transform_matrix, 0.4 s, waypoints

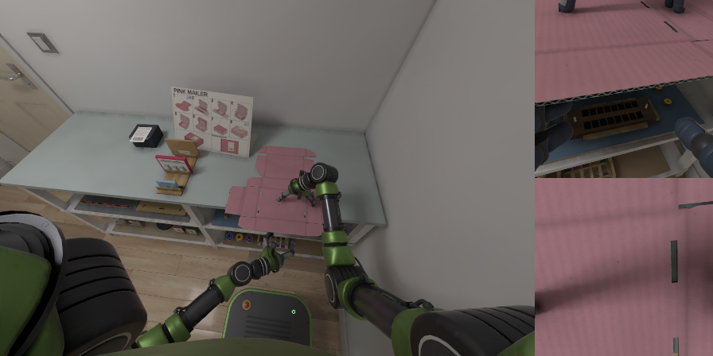R 541 -68 816, 5 0 -100, 1 -100 0, 126, tips 0 -76 145, 12 74 147, -12 75 146. L 377 -18 780, 86 -30 -42, -33 -95 0, 76, tips 0 47 146, 12 -47 147, -12 -46 146. Base. Head 7 54. Camera 99 10 1586, 58 7 -81, 12 -99 0
right matrix: 0.999 0.006 0.051 0.541 0.006 -1.000 -0.004 -0.068 0.051 0.004 -0.999 0.816; gripper: 0.126; thumb: 0.000 -0.076 0.145; index: 0.012 0.074 0.147; middle: -0.012 0.075 0.146
left matrix: 0.399 -0.327 0.857 0.377 -0.138 -0.945 -0.296 -0.018 0.907 0.000 -0.422 0.780; gripper: 0.076; thumb: 0.000 0.047 0.146; index: 0.012 -0.047 0.147; middle: -0.012 -0.046 0.146
base: 0.000 0.000 0.000
head: 0.121 0.948

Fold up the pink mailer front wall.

right matrix: 0.999 0.013 0.053 0.543 0.013 -1.000 0.004 -0.069 0.053 -0.003 -0.999 0.805; gripper: 0.118; thumb: 0.000 -0.071 0.147; index: 0.012 0.072 0.147; middle: -0.012 0.062 0.151
left matrix: 0.488 -0.330 0.808 0.385 -0.172 -0.944 -0.281 -0.053 0.856 -0.002 -0.518 0.829; thumb: 0.000 0.048 0.146; middle: -0.012 -0.045 0.147
base: 0.000 0.000 -0.001
head: 0.118 0.948
